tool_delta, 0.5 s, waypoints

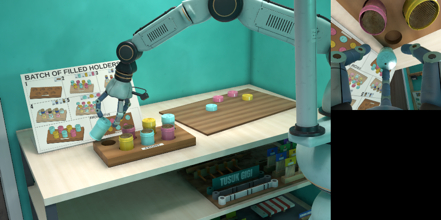R -212 483 1343, -33 94 6, -60 -16 -79, 67, tips 0 -41 146, 36 21 146, -36 21 146. Base. Camera 602, -2 33 95, 100 5 0

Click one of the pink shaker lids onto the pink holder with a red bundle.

R504379474503502511502t500499500i502501500m499500500 B500500500
